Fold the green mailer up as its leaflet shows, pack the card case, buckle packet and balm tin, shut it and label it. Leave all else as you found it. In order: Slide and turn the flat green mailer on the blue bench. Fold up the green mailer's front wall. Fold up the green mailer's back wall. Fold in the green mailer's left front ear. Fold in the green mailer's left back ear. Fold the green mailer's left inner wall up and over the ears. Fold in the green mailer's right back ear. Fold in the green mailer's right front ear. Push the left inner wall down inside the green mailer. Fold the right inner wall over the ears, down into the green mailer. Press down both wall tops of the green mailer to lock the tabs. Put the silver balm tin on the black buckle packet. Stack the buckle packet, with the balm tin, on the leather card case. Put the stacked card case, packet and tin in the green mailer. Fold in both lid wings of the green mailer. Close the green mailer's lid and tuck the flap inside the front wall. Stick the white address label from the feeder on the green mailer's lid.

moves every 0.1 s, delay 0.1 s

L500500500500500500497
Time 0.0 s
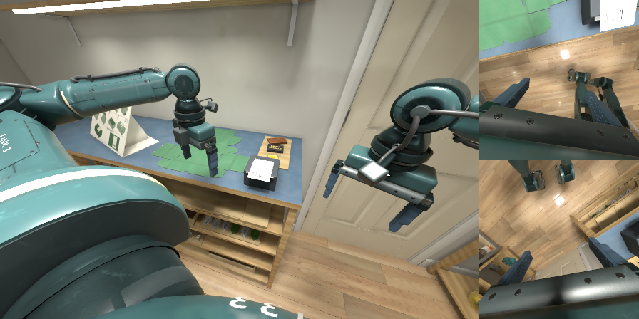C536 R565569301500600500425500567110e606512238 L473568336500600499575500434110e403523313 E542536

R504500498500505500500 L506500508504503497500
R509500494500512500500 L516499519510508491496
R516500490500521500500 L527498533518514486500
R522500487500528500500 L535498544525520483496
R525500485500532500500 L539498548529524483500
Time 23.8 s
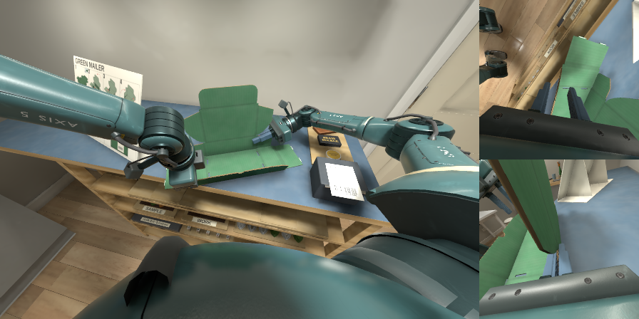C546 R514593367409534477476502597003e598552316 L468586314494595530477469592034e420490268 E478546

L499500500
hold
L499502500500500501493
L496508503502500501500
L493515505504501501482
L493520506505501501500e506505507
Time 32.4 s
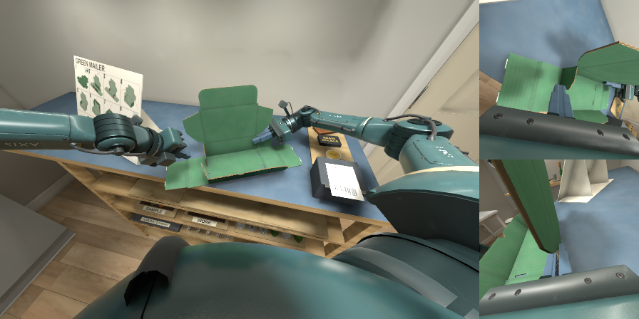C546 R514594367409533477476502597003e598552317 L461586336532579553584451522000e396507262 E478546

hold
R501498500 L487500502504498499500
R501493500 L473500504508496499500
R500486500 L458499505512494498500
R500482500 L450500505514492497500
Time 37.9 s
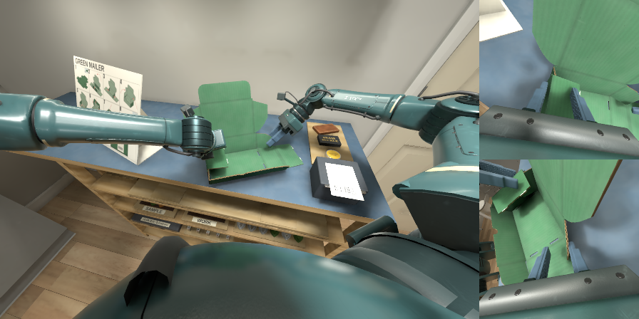C546 R528594365437577488510523597036e606537312 L475587348492575566597490523044e418519281 E478546

R483498485500531484500
R478499489500532490500
R474500493502533494500
R470502501504532499500
R466503510505528502500e471492522
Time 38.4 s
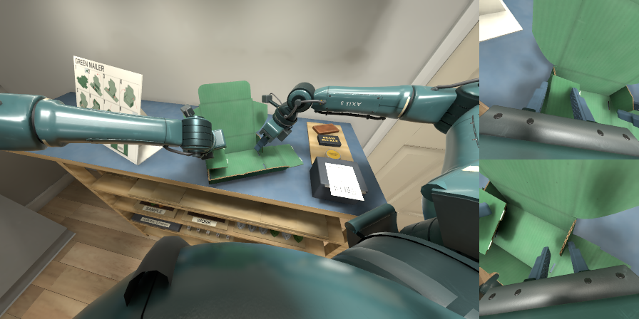C546 R519593358462591519564511576035e605531313 L475587348492575566597490523044e418519281 E478546

R471504514504521502500e473496520
R480503513502513501500e477498515
R491503508501506500500
R497502504
hold
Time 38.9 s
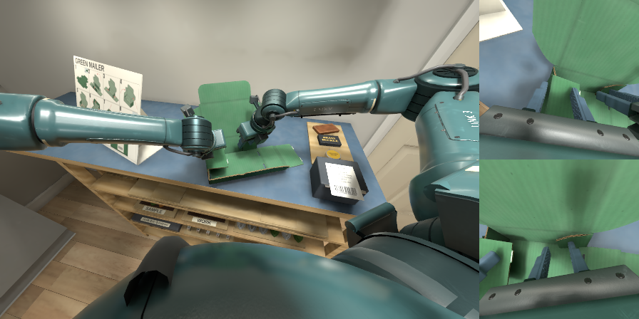C546 R507594363469588535585508552035e593529321 L476587348492575566597490523045e418519281 E478546

hold
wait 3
R500500501500500501497
R506495496499497501500
R515487489499494500488
R527480481498490498500
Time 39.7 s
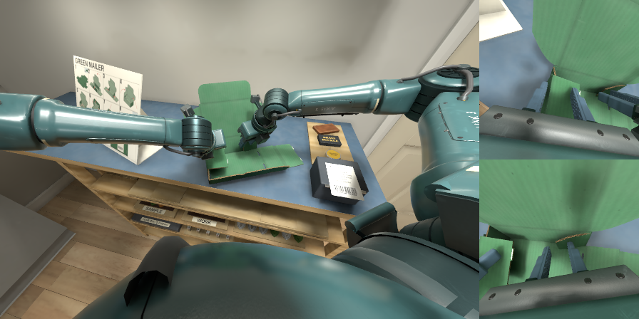C546 R508592362468588534583509554028e595529321 L476587348492575566597490523045e418519281 E478546

R535477475496486495488
R538481470496481493500
R537488468496476491494
R535497464496469490500
R533504462497464491495
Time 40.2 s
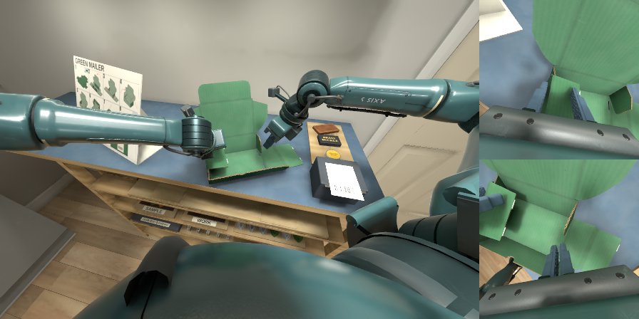C546 R527583347469593519562505578005e611529307 L476587348492575566597490523045e418519281 E478546

R531509462498463492500
R528514464498465492500
R519527477499475494500
R509542492499487497500
R499531512499495499500e492499511
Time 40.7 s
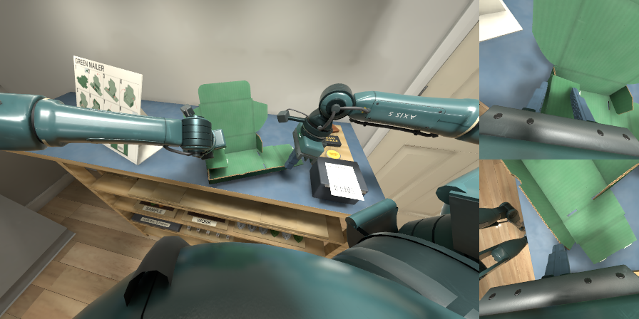C546 R540592331475597502512501599000e620533296 L475587348492575566597490523045e418519281 E478546

R493512530e484493522
R485494536
R478492531
R470494520
R465496508
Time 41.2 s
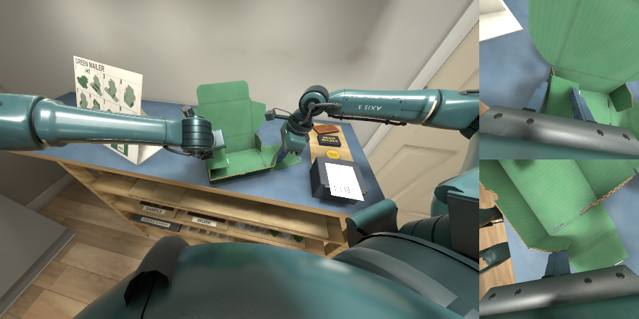C546 R533595344476597500509502600000e612531306 L476587348492575566597490523044e418519281 E478546

R465499493 L497509499
R470502482
R479503478
R488503482
R495503489e498497501
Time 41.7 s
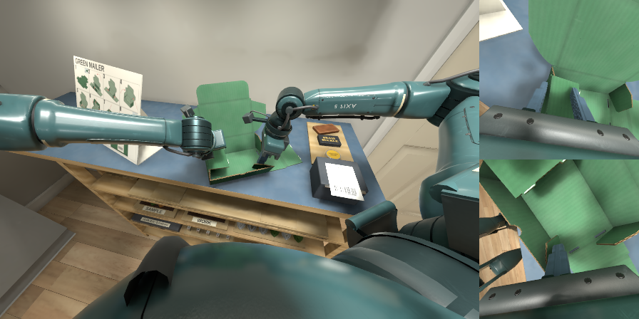C546 R518595338476597501509502600000e602529315 L476587348492575566597490523045e418519281 E478546

R498502496
hold
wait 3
R500501500
R500501500499500500510
R502496506499500500509
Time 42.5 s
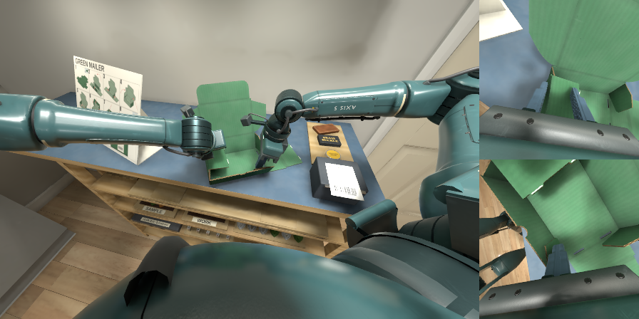C546 R517595336476597501509502600000e602528316 L476587348492575566597490523045e418519281 E478546

R505491512499500500521
R508485518500499498500
R508483520501497495526
R506484517501494491500
R504488512501492489522
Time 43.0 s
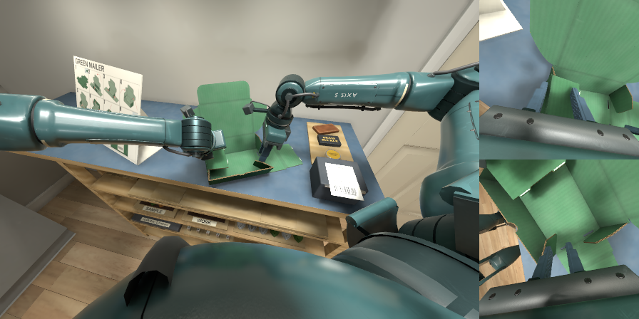C546 R521589343480598500507501600031e601527316 L476587348492575566597490523045e417519281 E478546

R502490510501491489500
R502492509501492489519
R502494508500493491500
R503496508500493494518
R503499507500493497500
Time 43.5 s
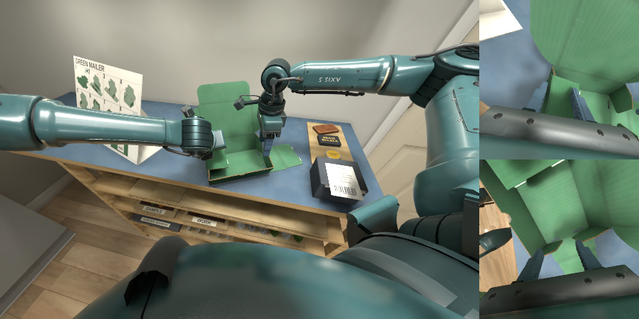C546 R522584347499600499492500600066e593522321 L476587348493575566597490523045e418519281 E478546

R502501507500494499518
R501502507500495500500
R501502507500495500519
R502502507500494500500
R502502507500494500511
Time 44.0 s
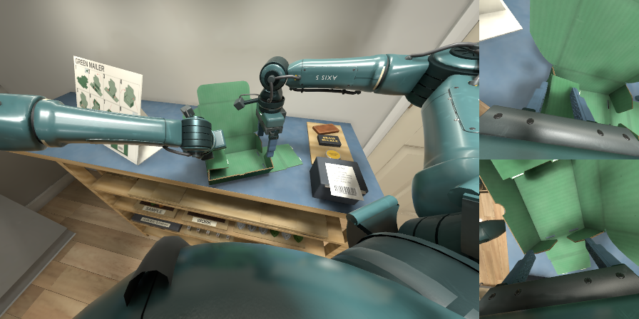C546 R523584351500600500481500598102e591522321 L476587348493575566597490523045e417519281 E478546

R501501506500496500500
R500501504500497500500
R500501503
hold
R500501501
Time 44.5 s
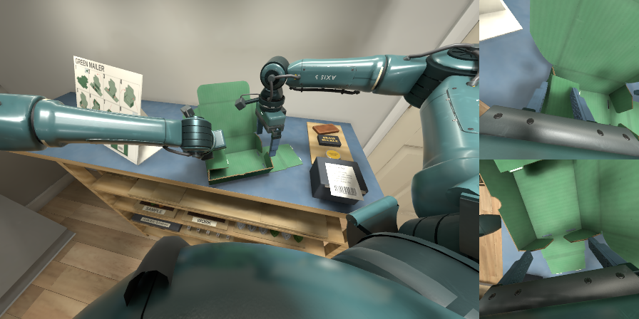C546 R524584353500600500475500597108e591523322 L476587348493575566597490523045e417519281 E478546

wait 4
R500501501
hold
hold
R499505501
R499509501 L497508500498500500503
R499513502 L497507499499499495500
R499514502500499500500 L498504499501499488504
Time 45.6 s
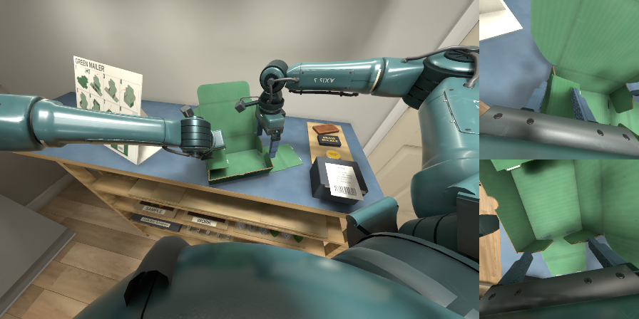C546 R524587353500600500475500597109e591523322 L475587348494575566597488523048e417519281 E478546

R499514502e499501501 L499502498502499485500
R500514502501500500485 L500500499502499485500
L500500500501499490500
R502514500500500499476
R502514499
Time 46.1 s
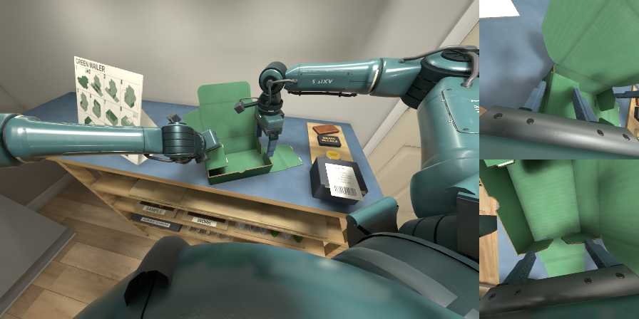C546 R523587354500600501474499597091e591523322 L475588347508572569591467524051e408524277 E478546

R502513499499500499481
R502513500
R502512500499501500483
hold
R502510501
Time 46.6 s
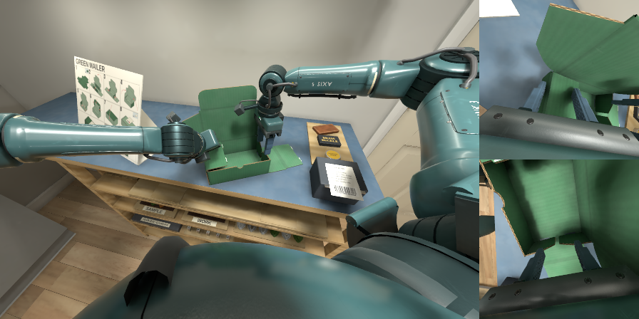C546 R523589353499600501474499597054e591524322 L475588347508572568591467524051e408524277 E478546

hold
hold
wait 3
L500503503
hold
hold
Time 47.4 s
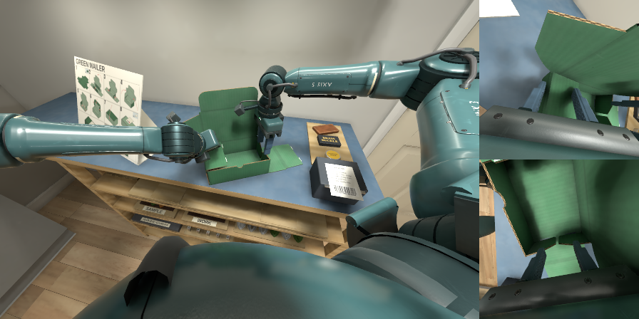C546 R523589354499600501475499597053e591524322 L475588347508572568591467524051e408524277 E478546

hold
L500507502498501507497
L500514502497501514490
L500519502495500520500
L500521501494500522497
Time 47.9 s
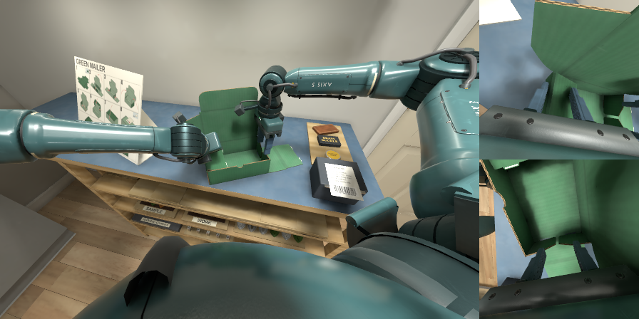C546 R523589354499600501475499597053e591524323 L475591347499575566595480524042e412523279 E478546

R502509501499500499500 L498515501495500519500
L497509500496500515497
L495505500496500515500
L494504500495500517487
L495503500497500512500
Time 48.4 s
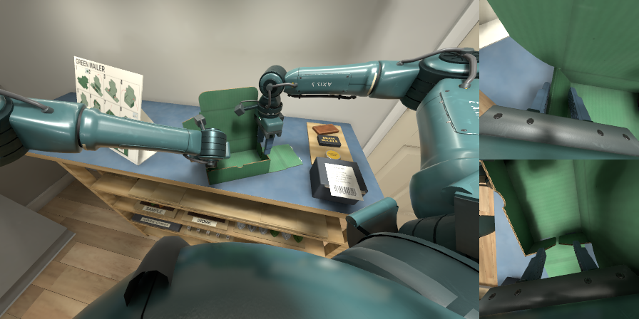C546 R523589354499600501474499597053e591524323 L473596347474576560596514524033e426521285 E478546

L497502500499500504490
L497501500500500499490
L496501500500500497490
L497502500501500493490
L497503500502499489490
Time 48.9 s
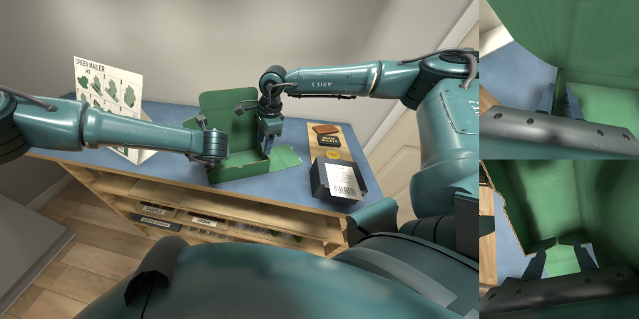C546 R523589353499600501474499597053e590524322 L471596346473575560596516524019e428520285 E478546

L497503500502499488491
L497503501502499492492
R502509501 L496502501501499497493
L496502501499500499493
L497502501499500500494
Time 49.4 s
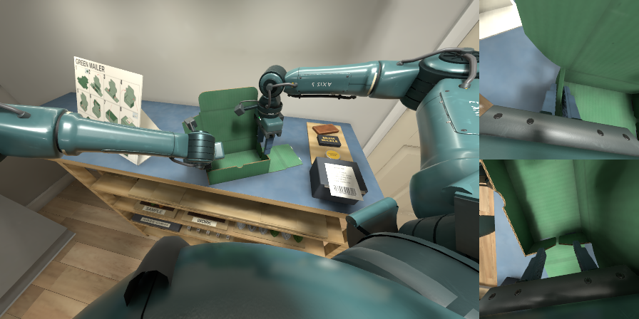C546 R523589354499600501474499597053e590524322 L472596346484576563597500524012e420522283 E478546

L497501501499500501494
L497501500499500501495
L498501500499500501495
hold
L498501501
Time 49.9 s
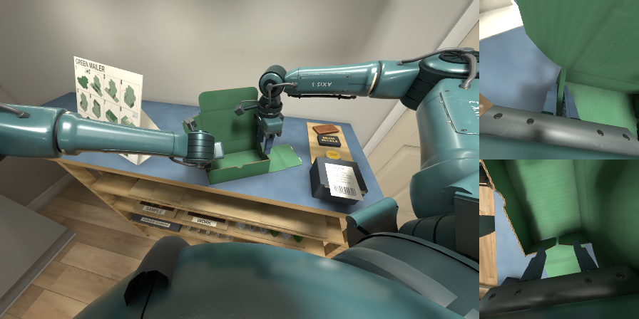C546 R523589353499600501474499597053e591524322 L471597346484576562597500525010e420522283 E478546

hold
hold
hold
hold
hold
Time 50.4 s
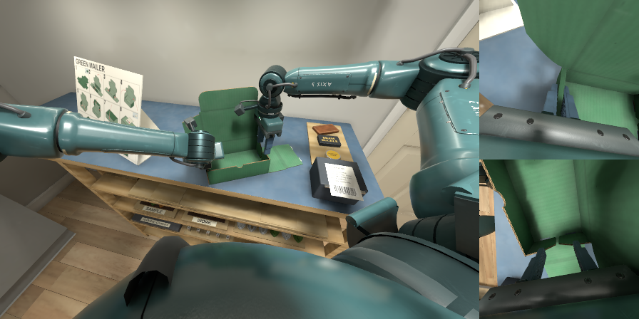C546 R523589354499600501474499597053e591524322 L471597346484576562597501525009e420522283 E478546

hold
R502499500499501499500
R502489501501499499488 L498501501
R503484509511485502500 L493500502
R506484518523470504478 L487499503
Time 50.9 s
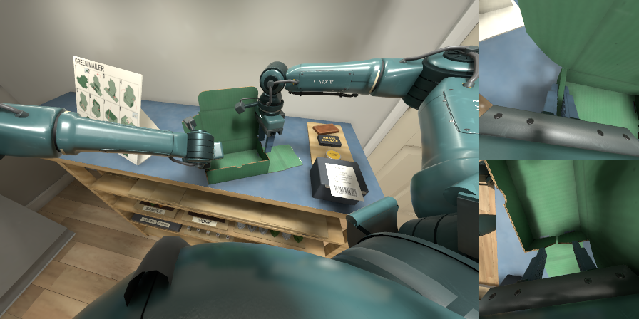C546 R523586354500600503472497596046e591523321 L471596346484577562597501524009e420522282 E478546

R508488524528463505500 L480497505500499500500
R507491526529462505484 L476496507
R507497526529461506500 L474496508
R506503524529462506487 L474496508
R507508524528462505500 L475495508
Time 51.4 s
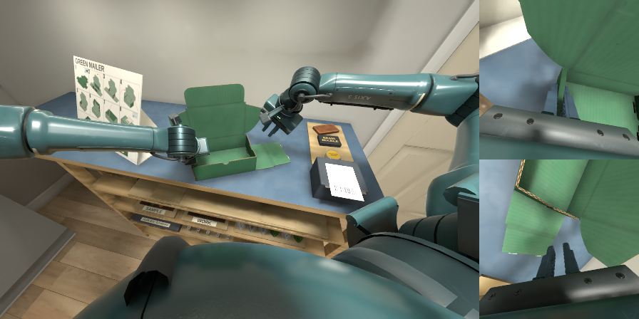C546 R527582366473586543424454545013e607528311 L459595349484577562597501525009e413521279 E478546

R507510523527464505492 L476493507
R512513519521473506500 L481491505
R517516514513483506500 L488488504
R519519512508488506500 L493486503
R517530509504493506500 L495487502500499500500
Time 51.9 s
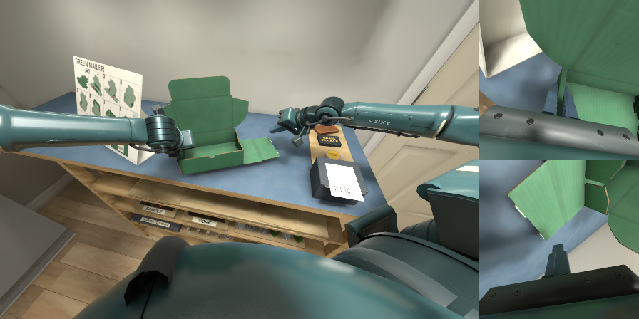C546 R533588376442564551421440485000e618535299 L450590352484577562597501525008e406519274 E478546

R512538505501498505500 L498489500
R497527500e494502510
R483509496e493496512
R480493495e495495508 L500500500
R485486496500500500500e499496503 L500501500
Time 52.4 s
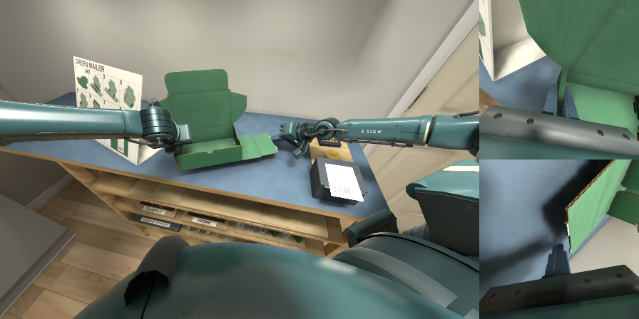C546 R532600377436559549426436480000e616537301 L449587352483577562597501526008e406516273 E478546

R485480496500500501500e499495501 L501503500
R479475494500500502500e496495504 L503507500
R472475492499499504500e495495506 L504511500501501498500
R471479492498499505510e494496508 L503514501
R473483493498499506509e494496508 L503516500
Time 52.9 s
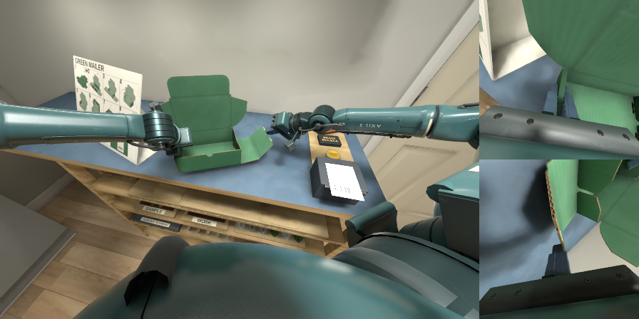C546 R523588374434557549428433482000e615534302 L448590352481577561596503526009e406517274 E478546

R476485493499499506520 L504515500
R482489495499500504500 L503512500
R486492496499500503521 L501508500
R492496498499500503500 L500504500
R496500499500500503520
